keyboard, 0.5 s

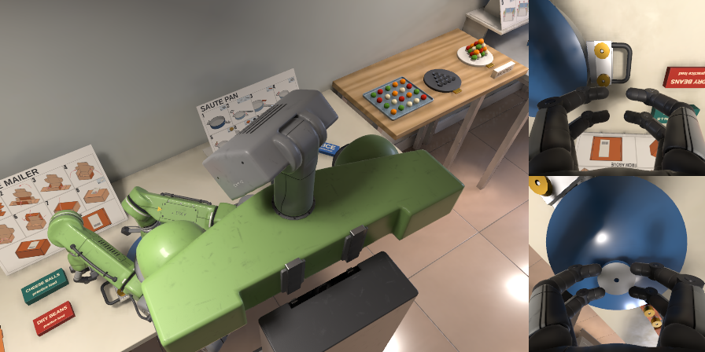R -356 1113 630, 1 100 0, -4 0 100, 35, tips 18 -26 131, 18 25 131, -18 24 130, -18 -25 130. L -532 1100 559, -2 100 4, -84 0 -54, 21, tips 18 19 130, 18 -18 130, -18 -17 130, -18 18 130. Base. Camera 2041, -3 77 64, 100 3 0

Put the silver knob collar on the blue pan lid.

R> a1 f12 x15 thumb 0 -1 0 index 0 1 0 middle 0 1 0 ring 0 -1 1
